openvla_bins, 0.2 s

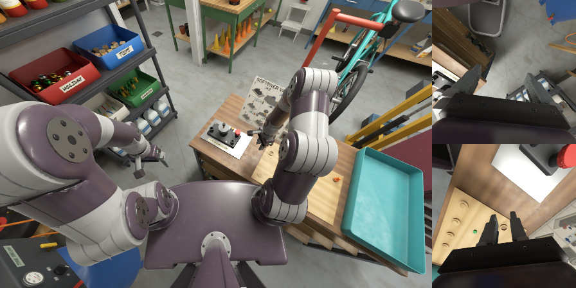R 251 8 828, -1 47 88, -22 -86 46, 28. L -256 82 610, 0 48 88, -100 3 -1, 94. Base. Camera 855, 0 -48 -88

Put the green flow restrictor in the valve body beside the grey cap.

157 159 123 127 104 85 76 128 128 128 128 128 128 255 128 128 128
